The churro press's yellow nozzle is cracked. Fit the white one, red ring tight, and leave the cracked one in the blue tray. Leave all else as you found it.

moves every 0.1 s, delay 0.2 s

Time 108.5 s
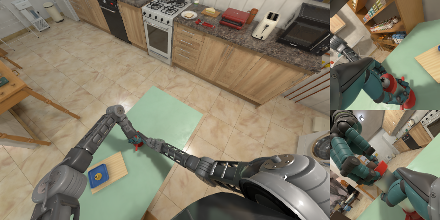C564 R439703291407520468467500595000t517541621i521559621m504549623r488556618e554645243 L449685293500600501447500585051t516486625i525419625m506420625r490457556e423604236

Rt500521491i500492498m500495497
L501496502500500501500t500473494i498514499m500514497
L500496501500499501500t500493500i500503500m500503500
L500496501500497500500t500502500i500499500m500499500
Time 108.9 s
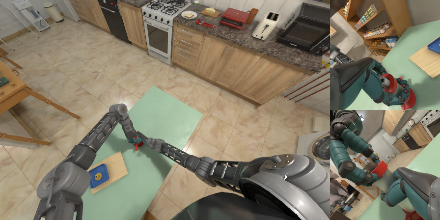C564 R432707290407520468468500595000t517541621i521559621m504549623r488556618e546648243 L442689293501600500455500589051t515485625i525419625m506420625r490457556e417607237

L500497500500494500500t500503500i500497500m500497500
L500498500500487500500t500508499i499494499m500494499r500500501
L499500499500470500500t500512499i499489499m500489499r500501505e481504483
L498501499500455500500t500507500i499493500m500494500
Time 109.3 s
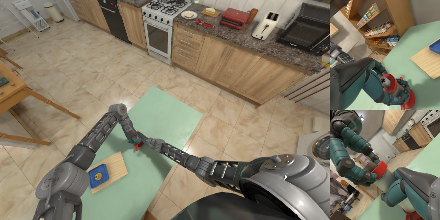C564 R439704291407520468467500594000t516541621i522559621m504549622r488556618e554645243 L449685293500600500450500587056t515488625i525416626m506417626r490457556e423603237

L498501499500448500500t500502500i499500500m500499500r500501505
L499500500500447499500t500498500r500501505e467508458
L499500500500447499500i500504500m500502500r500501505
L499500500500447499500r500501504
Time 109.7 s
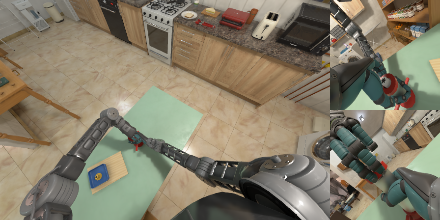C564 R432707290407520468467500595000t516541621i522559621m504549622r488556618e546648243 L442688293499600500412499547073t515497624i524408625m506410625r490458561e406609226

L499501500500448499500
Rt500521491m501497499 L499501500501450499500e480498462
L500501499501455500500
L501501498500460500500e495508471
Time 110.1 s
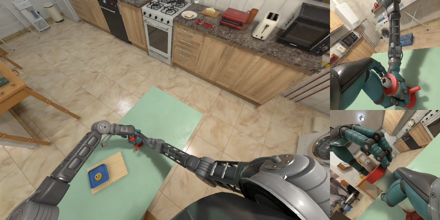C564 R432707290407520468467500595000t516541621i522559621m504549622r488556618e547648243 L442688293499600499404499473069t515495624i524412625m506411625r490460566e395611209

L501501499500463499500e503517473
L500501499500463500500
L500501500501463500500
L500501499501461500500
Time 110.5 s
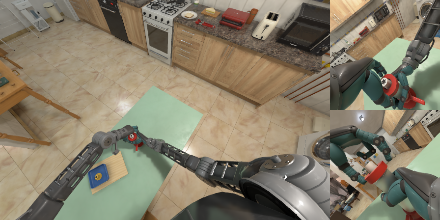C564 R432707290407520468467500595000t516541621i522559621m505549622r488556618e547648243 L442688293500600499436499423069t515495624i524412625m506412625r490460566e392614197

L501502499500456500500
L500501499500452501500
L501501500500449501500
L501501499500447501500
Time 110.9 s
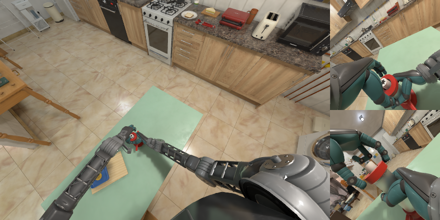C564 R432707290407520468467500595000t516541621i522559621m505549622r488556618e546648243 L442688293501600499489499401069t515495624i524412625m506412625r490460566e397623190

L502501499500447501500
L502501499499447501500e547525523
L501502499499447501500
L502501499499453501500
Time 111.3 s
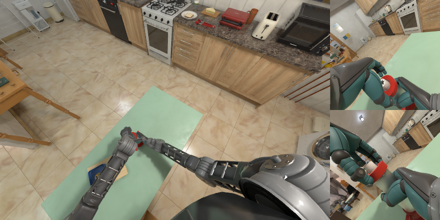C564 R432707290407520468467500595000t516541621i522559621m505549622r488556618e546648243 L442688293501600501560500420069t515495624i524412625m506412625r490460566e414637191

L503501498499472501500
hold
hold
hold
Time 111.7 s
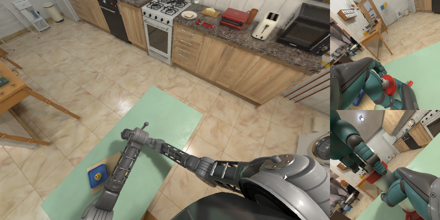C564 R440704291407520468467500595000t516541621i522559621m505549622r488556618e554645243 L450684294500600501596500471068t515495624i524412625m506412625r490460566e438639201

hold
hold
hold
hold
Lt500494500i500506500m500505500
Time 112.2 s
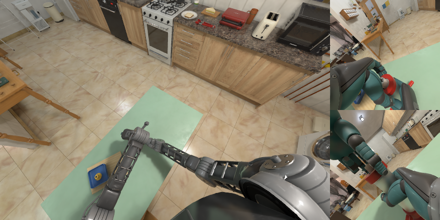C564 R439703291407520468467500595000t516541621i522559621m505549622r488556618e554645243 L450684293500600500596500471068t515495624i524412625m506412625r490460566e438639201

hold
Lt500494500i500506500m500505500
Lt500495500i500505500m500505500
Lt500495500i500505500m500505500
Lt500498500i500501500m500501500
Lt501483498i499508499m500507498r500500498
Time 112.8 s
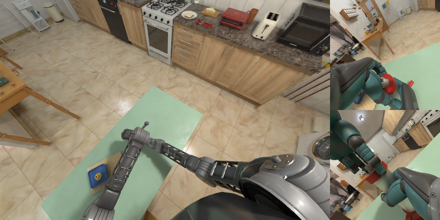C564 R432707290407520468468500595000t516541621i522559621m505549622r488556618e547648243 L442688293500600500596500471056t515489624i524419625m506418626r490460566e431642201

Lt502468493i498515498m500514496r500500497
Lt503460489i498520497m499519495
L500500500r500500497
Lt503460488i498522496m500521494r500500497
hold
Lr500500497
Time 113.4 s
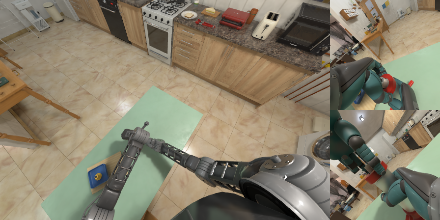C564 R432707290407520468468500595000t516541621i522559621m505549622r488556618e546648243 L443688293500600500596500471051t515485624i524420625m505419625r490460562e431642201

L500500500500506500500
L500500500500526500500e474494486
L499500500500544500500r500499498
L498500499500553500500
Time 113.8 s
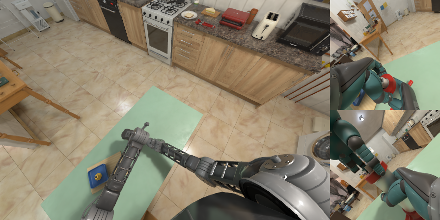C564 R439704291407520468468500595000t516541621i522559621m505549622r488556618e554645243 L450685293500600500593500464051t515486624i524420625m506419625r490460559e438639201

L500499499500555499500e451475476
L500499499500555499500r500499498
L499499500500554499500
L500499500500552499500e462465499
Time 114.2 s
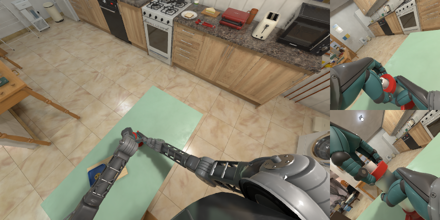C564 R439703291407520468467500595000t516541621i522559621m505549622r488556618e554645243 L450685293500600499543500409051t515486624i524420625m506419625r490459557e419632191

L499498500500550499500
L498498500500545499500
L499498501500540499500
L499497501500537499500e487473522
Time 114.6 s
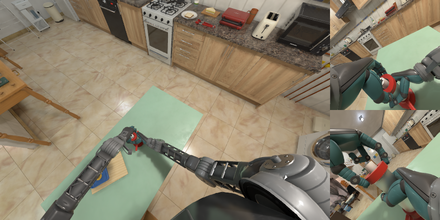C564 R432707290407520468468500595000t516541621i522559621m505549622r488556618e546648243 L443688292499600499470499405051t515486624i524420625m506419625r490458556e396621190

L499497501500537499500
L498497502500538500500
L500497501500540500500
L500497501500545500500
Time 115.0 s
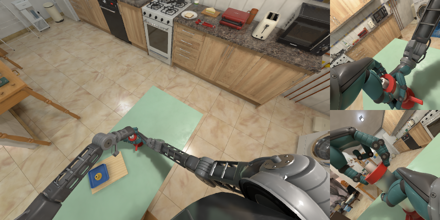C564 R432707290407520468468500595000t516541621i522559621m505549622r488556618e546648243 L442689291500600500425500434051t515486624i524420625m506419625r490458556e391611198

L500497501499550500500
L500497502499552500500
L500497502500554500500e526493548
L500497501500555500500
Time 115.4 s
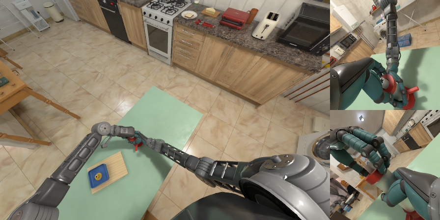C564 R439703290407520468468500595000t516541621i522559621m505549623r488556619e553645243 L449686291500600500400500495051t516486624i524420625m506419625r490458556e403609210

L500497501500554501500
L502497501500554501500e532485542
L501497501499550501500
L500497501499531501500
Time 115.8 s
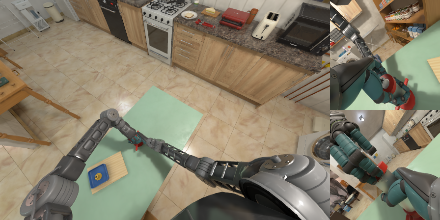C564 R432706290407520469468500595000t516541621i522559621m505549622r488556619e546648243 L441689291501600501425500567051t516486624i524420625m506420625r490458556e408609228

hold
L499497500500502501500
hold
Lt501470494i498515498m500514497r500499500
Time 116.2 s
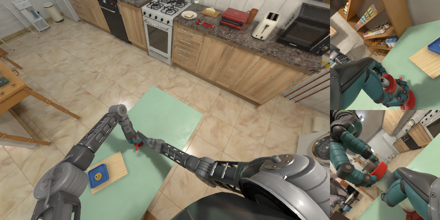C564 R439703290407520469468500595000t516541621i522559621m505549622r488556618e554645243 L449686292501600500454500589051t516486624i524420625m506420625r490458556e423603237

L501497500499498500500t500491499i499504499m500504499r500499500
Rt502521491m500495498 L501497500499496500500t500501500i500499500m500499500r500501500
L501498501500494500500t500503500i500497500m500497500r500501500
L501498502500489500500t500505499i500495500m500495500r500501501
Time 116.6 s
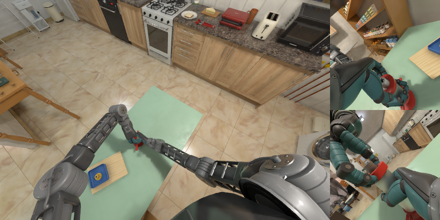C564 R439703291407520468468500595000t516541621i522559621m505549622r488556619e554645243 L449686292500600500453500588053t516488625i524420625m506419625r490457556e423603237

L500500501500473500500t500511499i500489500m500489500r500501505e484503486
L499501500500457500500t500507500i500492500m500494500
L497501499500449500500t500503500i500498500m500498500r500501506
L498501500500448500500t500498501m500502500r500501506e468507459
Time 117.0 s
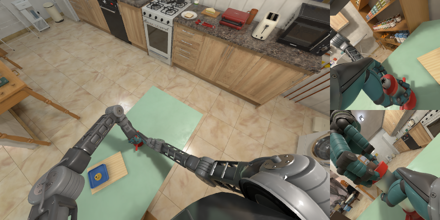C564 R432707291407520468468500595000t516541621i522559621m504549622r488556618e546648243 L442688292500600500430500572070t516496624i524411626m506411625r490459559e413606234

L499501500500448499500
L499500500500448499500
L499501499500448500500e474500457
L499500500501449500500
